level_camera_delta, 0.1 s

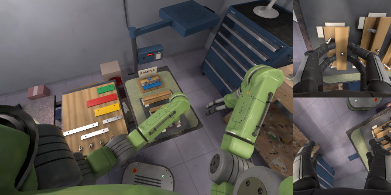R 373 578 274, 0 100 0, -99 0 17, 126, tips 18 -74 147, 18 74 147, -18 74 147, -18 -74 147. L 131 743 305, -4 99 11, -31 -11 95, 23, tips 19 18 146, 18 -21 146, -18 -21 146, -18 19 146. Base. Camera 781, 0 85 53, 100 0 0

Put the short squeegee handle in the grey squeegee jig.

R500500500500500500500 L500502498496500499485t500471485i500540478m500538479r500464480 B500500500
